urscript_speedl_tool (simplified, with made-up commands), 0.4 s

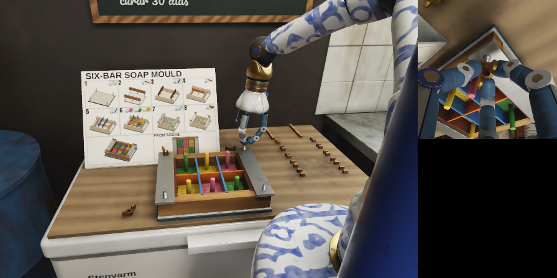R 112 374 725, -12 99 -5, 49 1 -87, 12, tips 0 -16 147, 12 7 147, -11 7 147. Base. Camera 1336, 0 46 89, 100 -1 0

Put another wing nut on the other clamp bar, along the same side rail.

speedl(in_tool([0.003, -0.001, 0.029, -0.01, 0.01, 0.00]), a=5)
rq_move(255)
set_thumb([0.000, 0.000, 0.000])
set_index([0.000, 0.000, 0.000])
set_middle([0.000, 0.000, 0.000])
set_base([0.000, 0.000, 0.000])
